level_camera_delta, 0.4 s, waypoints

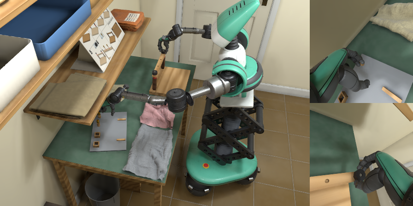R 64 1111 1755, -2 100 0, -65 -1 76, 29, tips 15 23 124, 24 66 126, 6 68 125, -10 42 56, -22 42 51. L -273 1220 1254, 0 100 0, 87 0 -49, 47, tips 15 -16 125, 23 -77 125, 6 -78 125, -10 -40 66, -21 -39 60. Base. Camera 1286, 0 67 74, 100 0 0

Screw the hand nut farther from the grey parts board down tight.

R500501500500500500499t500499500i500501500m500501500r500499500l500500500 L500500500500500500501t500500500m500500500r500500500l500500500 B500500500
